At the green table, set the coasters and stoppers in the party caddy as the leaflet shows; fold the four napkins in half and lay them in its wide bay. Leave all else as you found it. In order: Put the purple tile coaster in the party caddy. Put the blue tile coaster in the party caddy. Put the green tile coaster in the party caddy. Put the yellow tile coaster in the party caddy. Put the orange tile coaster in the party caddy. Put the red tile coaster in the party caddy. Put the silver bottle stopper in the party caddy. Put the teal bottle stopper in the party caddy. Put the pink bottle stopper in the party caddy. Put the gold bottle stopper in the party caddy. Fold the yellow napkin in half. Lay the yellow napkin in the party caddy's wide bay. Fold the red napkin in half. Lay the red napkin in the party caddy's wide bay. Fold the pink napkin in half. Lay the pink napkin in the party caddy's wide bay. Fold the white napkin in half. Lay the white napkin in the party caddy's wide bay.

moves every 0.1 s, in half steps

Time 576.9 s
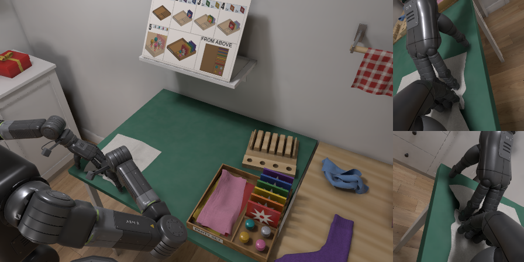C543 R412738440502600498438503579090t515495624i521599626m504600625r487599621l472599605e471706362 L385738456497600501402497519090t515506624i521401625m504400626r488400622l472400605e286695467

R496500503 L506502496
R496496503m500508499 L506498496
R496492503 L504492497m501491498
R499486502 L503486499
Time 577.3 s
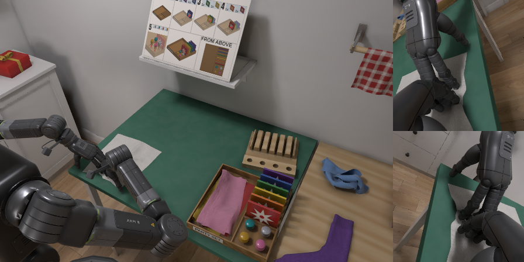C543 R412737440502600496438504578092t515495624i521600625m503603626r487599621l472599605e471706362 L385737457496600501402496519092t515506624i521401626m503397626r488400622l472400605e286695468

R500478500499498497500m501505498 L501478498m502495498
R503474499m501503498 L500472500m502497498
R505470498m501501499 L496468503m502499499
R510470498m501500499 L495468506m501500499
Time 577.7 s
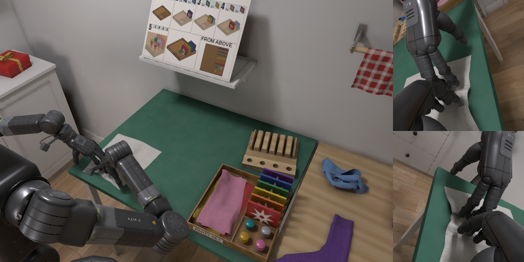C543 R413732440503600496438505578093t515495624i521600625m504605624r487599621l472599605e473704364 L384732457495600501402495519093t515506624i521401626m505394624r488400622l472400605e287693469

R513470500m501497500 L494470513m500503500
R520474509m500495501 L501474522m499505501
R526482521m499495501 L510482531m499505501
R531492537 L521492541
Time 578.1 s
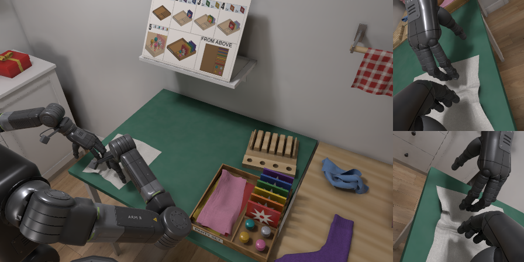C543 R418728443504600496438505578090t515495624i521600625m504600625r487599621l472599605e474701366 L385728462495600501402495520091t515506624i521401626m504399625r488400622l472400605e287690471

R535498547 L527498550
R537502553 L531502556
R538502555 L534502560
R539502554 L533502557
